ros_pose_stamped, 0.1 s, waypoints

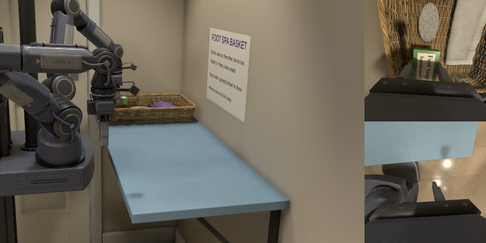R 179 -360 143, 0 0 -100, 0 -100 0, 36. L 331 469 74, 8 -1 -100, -3 -100 1, 58. Base. Camera 49 -1615 538, 27 93 -26, 96 -27 4
right_pose: {position: {x: 0.1794, y: -0.3595, z: 0.1427}, orientation: {x: -1.000, y: 0.001, z: 0.000, w: 0.002}}
right_gripper: {position: 0.0357}
left_pose: {position: {x: 0.3306, y: 0.4685, z: 0.0738}, orientation: {x: 0.999, y: -0.016, z: 0.040, w: 0.003}}
left_gripper: {position: 0.0576}
base: {forward: 0.0000, left: 0.0000, turn_left: 0.000}

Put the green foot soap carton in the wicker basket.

right_pose: {position: {x: 0.1801, y: -0.3605, z: 0.1423}, orientation: {x: -1.000, y: 0.001, z: 0.000, w: 0.002}}
right_gripper: {position: 0.0365}
left_pose: {position: {x: 0.3306, y: 0.4685, z: 0.0258}, orientation: {x: 0.999, y: -0.016, z: 0.040, w: 0.003}}
left_gripper: {position: 0.0776}
base: {forward: 0.0000, left: 0.0005, turn_left: 0.000}
